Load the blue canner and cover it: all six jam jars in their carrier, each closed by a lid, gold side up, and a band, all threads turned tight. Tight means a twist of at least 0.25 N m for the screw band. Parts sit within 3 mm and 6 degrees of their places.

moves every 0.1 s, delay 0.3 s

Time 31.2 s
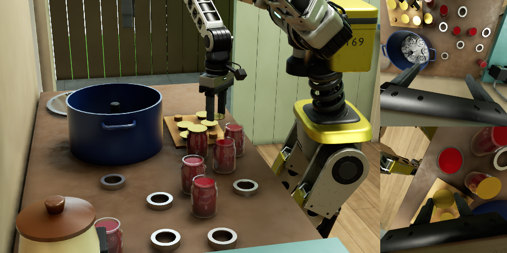C522 R522638607500600500447500415051e501546665 L470561551500600500506500400110e531523516

R510498483
R505500492
R502500497
hold
hold
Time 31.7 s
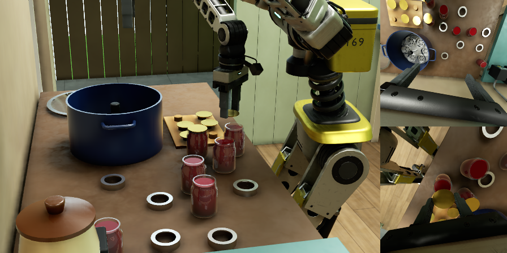C522 R530632593500600501447500415051e503543651 L470561551500600500506500400110e531523516

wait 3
R504509498
R508517496
R507518496
R504514497
R502509499
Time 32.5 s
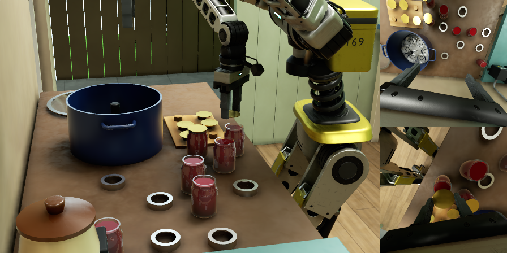C522 R531633593500600500447500415051e503544649 L470561551500600500506500400110e531523516

R500504500
hold
R500500500500500500513
hold
hold
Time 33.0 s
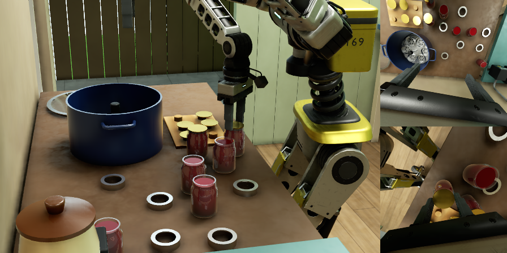C522 R533640592500600500447500415051e502548645 L470561551500600500506500400110e531523516

hold
R500499500 L501501501
R500495500 L503505505500501500500
R499487501 L507512511500502500500
R496471505e503480515 L513523522500504500500
R492458512 L518533531500507500460
